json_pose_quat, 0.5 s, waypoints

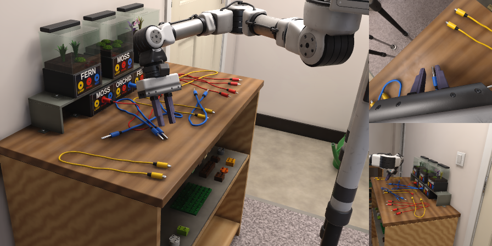R 594 159 54, -38 21 -90, 51 86 -1, 24. Camera 166 1032 525, 35 -83 -44, -91 -42 5
{"arm": {"position": [0.594, 0.159, 0.054], "rotation": [0.217, -0.261, -0.939, -0.053], "gripper": 0.024}}

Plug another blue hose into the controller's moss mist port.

{"arm": {"position": [0.594, 0.155, 0.044], "rotation": [0.280, -0.301, -0.907, 0.094]}}
